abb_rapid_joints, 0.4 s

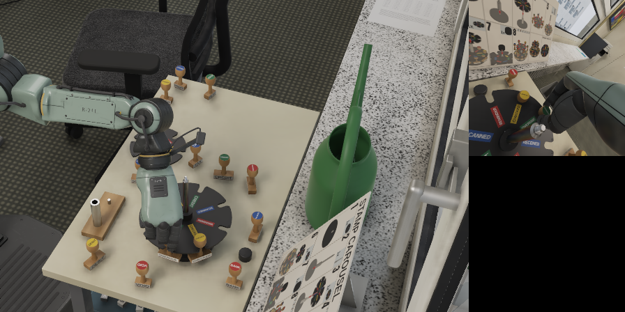R joints -10 11 87 -33 -81 64, 620 -4 829, 0 0 -100, 60 -80 0, 11, tips 20 35 149, 21 74 151, 8 55 76, -13 52 67. Torso joints 724. Camera 1156 -827 2032, -31 64 -70, 88 47 4
MoveAbsJ [-10.3,10.9,87.4,-33.0,-81.3,63.7], vmax, fine, tool0;
g_MoveTo 10.8;
Set_thumb [19.9,34.5,148.7];
Set_index [20.8,74.2,150.7];
Set_middle [8.2,54.6,75.9];
Set_ring [-13.4,52.2,67.1];
Set_torso [724.0];

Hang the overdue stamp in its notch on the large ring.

MoveAbsJ [-10.7,11.0,86.5,-33.0,-80.8,64.5], vmax, fine, tool0;
g_MoveTo 0.0;
Set_thumb [21.1,42.1,147.1];
Set_index [21.9,66.6,148.9];
Set_middle [8.1,53.7,76.4];
Set_ring [-13.4,52.3,67.1];
